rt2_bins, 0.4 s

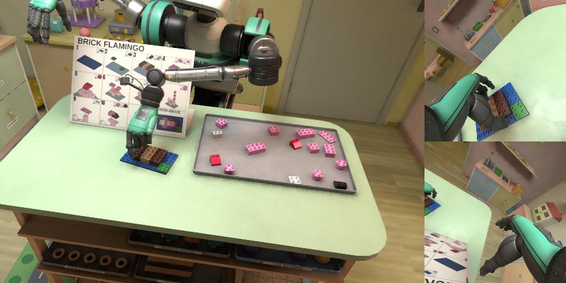R 497 -360 1106, 0 0 -100, 100 0 0, 96, tips 15 -12 123, 21 106 124, 4 106 125, -13 107 122, -28 104 102. L 614 -41 843, 0 0 -100, -100 5 0, 54, tips 15 1 124, 14 -91 125, 6 -44 67, -10 -42 59, -22 -40 54. Base. Camera 1286 357 1499, -75 -18 -63, -29 95 7

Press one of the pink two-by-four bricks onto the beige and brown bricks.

0 128 128 128 128 128 128 0 128 128 128 128 128 128 128 128 128 128 128 128 128 128 128 128 128 133 128 128 128 117 128 126 129 129 128 129 128 129 132 128 129 131 127 128 129 128 128 128
